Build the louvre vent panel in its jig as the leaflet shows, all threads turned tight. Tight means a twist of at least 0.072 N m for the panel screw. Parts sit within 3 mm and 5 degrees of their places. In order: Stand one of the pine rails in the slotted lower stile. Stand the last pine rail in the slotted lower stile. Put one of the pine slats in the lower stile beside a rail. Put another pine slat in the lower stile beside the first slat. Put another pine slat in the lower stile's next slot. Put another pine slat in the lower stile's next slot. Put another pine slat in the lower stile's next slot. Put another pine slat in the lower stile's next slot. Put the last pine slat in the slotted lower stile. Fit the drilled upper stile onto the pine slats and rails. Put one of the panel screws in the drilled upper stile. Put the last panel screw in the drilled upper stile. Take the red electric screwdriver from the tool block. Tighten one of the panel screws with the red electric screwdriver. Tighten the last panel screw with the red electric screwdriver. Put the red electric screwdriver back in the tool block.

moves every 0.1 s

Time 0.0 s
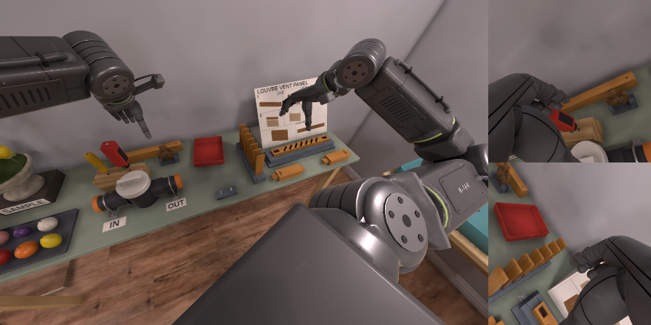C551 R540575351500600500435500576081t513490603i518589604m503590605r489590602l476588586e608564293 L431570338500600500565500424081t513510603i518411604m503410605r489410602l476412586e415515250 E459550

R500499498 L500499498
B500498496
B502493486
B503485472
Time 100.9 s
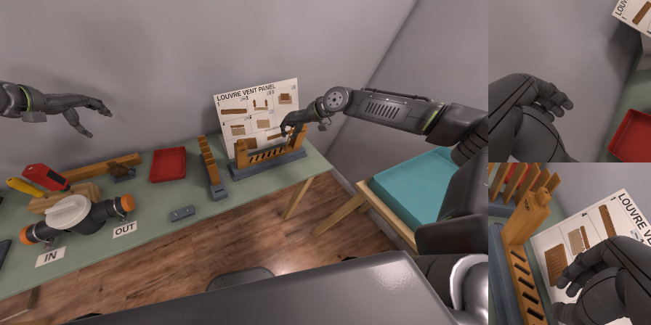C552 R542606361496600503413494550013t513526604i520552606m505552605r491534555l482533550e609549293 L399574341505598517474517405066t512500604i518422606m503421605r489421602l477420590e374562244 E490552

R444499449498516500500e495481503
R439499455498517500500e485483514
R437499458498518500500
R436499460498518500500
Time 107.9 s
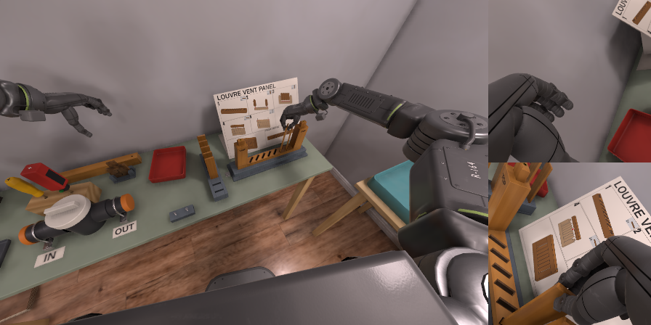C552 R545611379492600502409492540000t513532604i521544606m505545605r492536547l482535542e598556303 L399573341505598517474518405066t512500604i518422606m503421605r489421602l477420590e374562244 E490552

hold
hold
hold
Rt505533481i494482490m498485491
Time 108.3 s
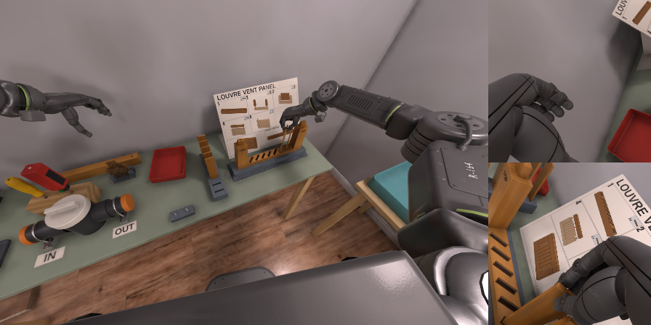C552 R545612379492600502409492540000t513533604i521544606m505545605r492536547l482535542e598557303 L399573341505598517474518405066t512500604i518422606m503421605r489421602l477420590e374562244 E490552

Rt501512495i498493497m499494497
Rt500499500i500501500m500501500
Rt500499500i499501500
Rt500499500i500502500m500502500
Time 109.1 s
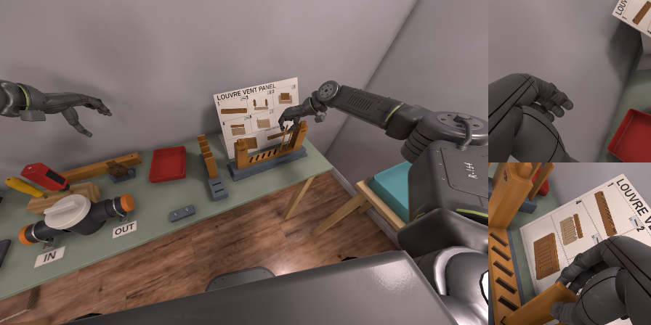C552 R545612379492600502409492540014t513526604i521552606m506552605r492534549l481535543e598557303 L399573341505598517474517405066t512500604i518422606m503421605r489421602l477420590e374562244 E490552

Rm500501500r500499503l501498505
Rt500501500r500500502l500499504
R501498499r500500502l500500502
R500496498l500500501
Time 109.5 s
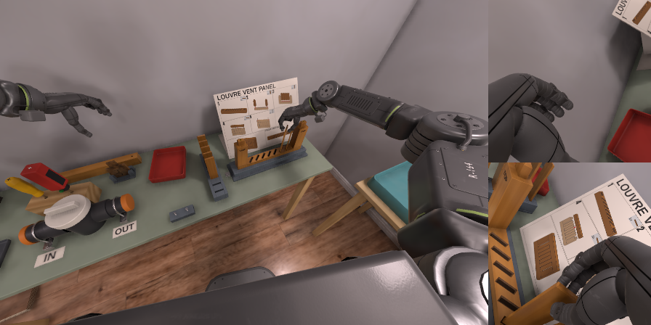C552 R545612379492600502409492540013t513526604i520552605m506552605r492534552l481534548e598557303 L399573341505598517474517405066t512500604i518422606m503421605r489421602l477420590e374562244 E490552

R500488497r500500502l500500501
R499480494r500500502
R494473483500502500500l500500501
R489471470499504500500r500500502l501499502e519480485 Le501501503
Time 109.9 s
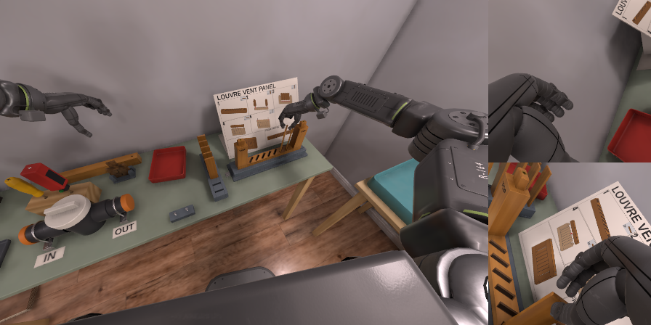C552 R544606376492600502409492541013t513526604i520552605m506552605r492534554l481534549e600554302 L399573340505598517474517405066t512500604i518422606m503421605r489421602l477420590e374562243 E490552

R482473455499507500500
R476476445499509499500
R467481442499511499500
R457485445498513499500
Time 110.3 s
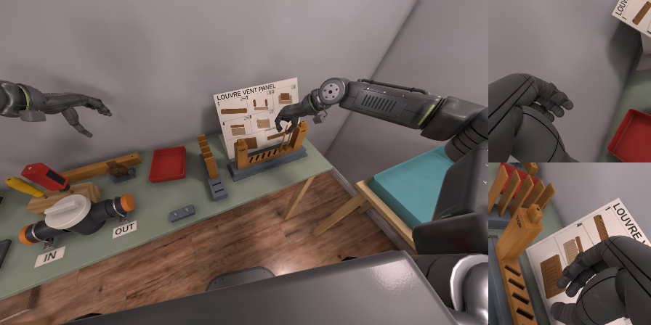C552 R536599361494600502414494550013t513526604i520552605m506552605r492534556l482533550e607548295 L399573341505598517474518405066t512500604i518422606m503421605r489421602l477420590e374562244 E490552

R447490452498516499500e495480503
R440494459498517499500e482480515
R436497464498518499500e470482525
R434498466498519499500e460484531
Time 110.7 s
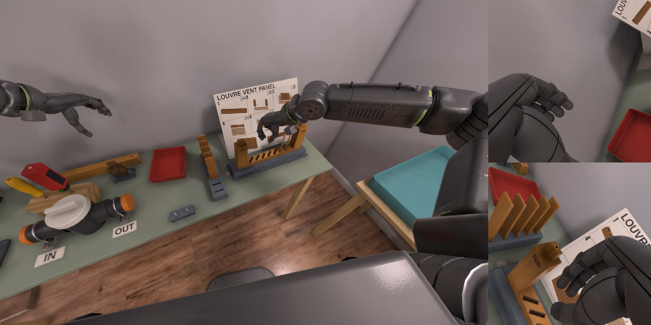C552 R518598348497600501424497565013t513526604i520552605m506552605r492534556l482533550e604542298 L399573341505598517474517405066t512500604i518422606m503421605r489421602l477420590e375562244 E490552

R434498467498520499500
R434499468499520499500
R433500469499520499500
R433502473499520499500e426495533
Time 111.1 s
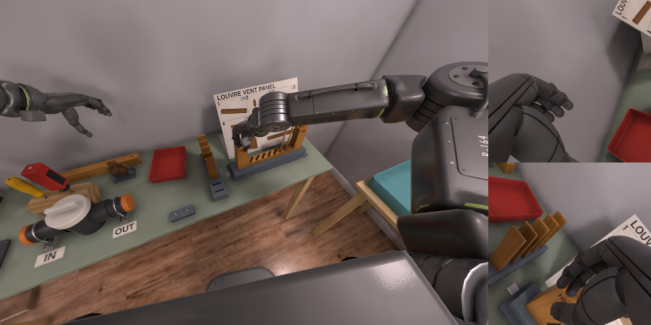C552 R497598339499600499439500580013t513526604i520552605m506552605r492534556l482533550e588538308 L399573341505598517474517405066t512500604i518422606m503421605r489421602l477420590e375562244 E490552

R434509483499519499500e422500529
R436518496499518499500e421505523
R443526510499515499500
R451531519499512499500
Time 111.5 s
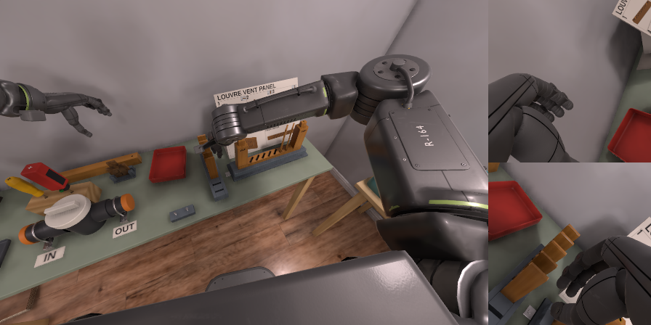C552 R478603338501600498455503589013t513526604i520552605m506552605r492534556l482533550e565538317 L399573341505598517474517405066t512500604i518422606m503421605r489421602l477420590e375562244 E490552

R464530521500509500500
R476528518500506500500
R487525511
R494524506
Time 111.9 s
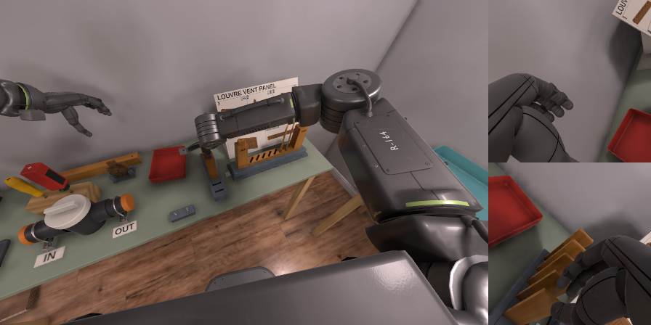C552 R469612343502600497461504592013t513526604i520552605m506552605r492534556l482533550e552545319 L399573340505598517474517405066t512500604i518422606m503421605r489421602l477420590e375562244 E490552

R499522502
R501520500
R502514500
hold
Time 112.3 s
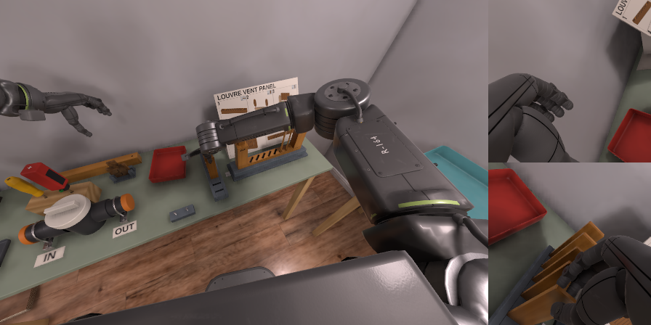C552 R469618344501600497461503592012t513526604i520552605m505550605r492534556l482533550e550549319 L399573341505598517474518405066t512500604i518422606m503421605r489421602l477420590e375562244 E490552

hold
R501501500m500503501
hold
Rm500504501
hold
Rm500505501
Rm500506502
hold
Rt500502500i500499500m500501502
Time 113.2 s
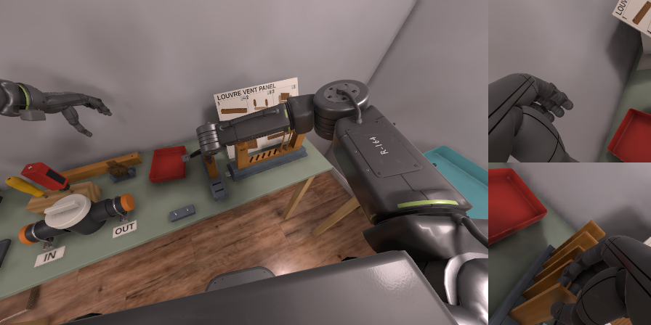C552 R469618344501600498462503592012t513526604i520552605m505550605r492534556l482533550e550550319 L399573341505598517474518405066t512500604i518422606m503421605r489421602l477420590e375562244 E490552

Rt500505500i500496500m500497501
R502500501499501500500m500496500
R502500501t500504500i500496500m500495500
Ri500496500m500495500
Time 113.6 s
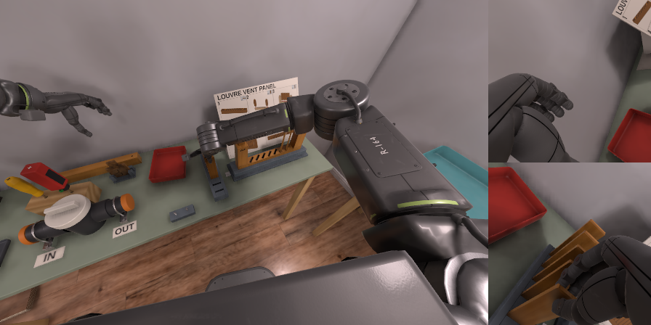C552 R469618344501600497462503593005t513530605i520548605m505546606r492534556l482533550e550550319 L399573341505598517474518405066t512500604i518422606m503421605r489421602l477420590e375562244 E490552

Rt500499500i500496500m500501500
R501498499i500496500m500501499
R501489499i500495500e499491500
R501478499t502519493i498494497m499490496r500500499l500500499
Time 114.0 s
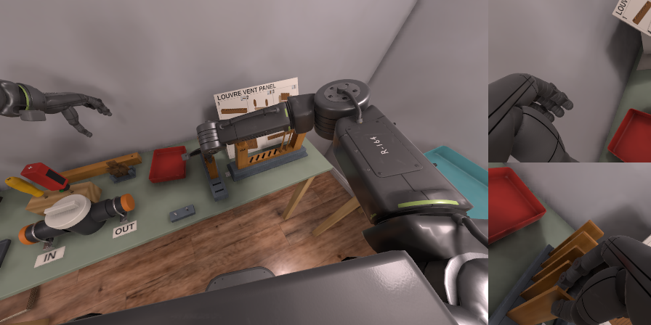C552 R469618344501600497462504593005t513528605i520544606m505547605r492534556l482533550e550550319 L399574341505598517474518405066t512500604i518422606m503421605r489421602l477420590e375562244 E490552

R503465499501499500500t504535482i496486493m499483491r500500497l500500498
R508458498501498500500t507544469i495480487m498478486
R524460498501493501500t507541471l501500498
R542466498501488501500i496478487r500500498l501501498e551479493
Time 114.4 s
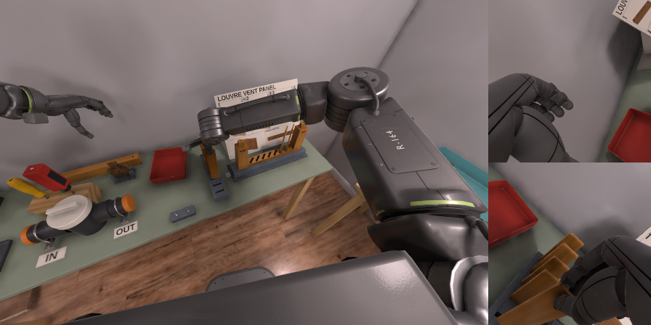C552 R473607344501600498459502591000t514533604i519546605m505544605r492534553l482533548e555544319 L399575341505598517474518405066t512500604i518422606m503421605r489421602l477420590e375562243 E490552

R559474498501483502500t506539472r500500498e569485488
R569480498501480502500r500500498l500500498e579490481
R573485501501479502500e580496475
R573489506502478502500t505539473r500500498l500500498e578500469
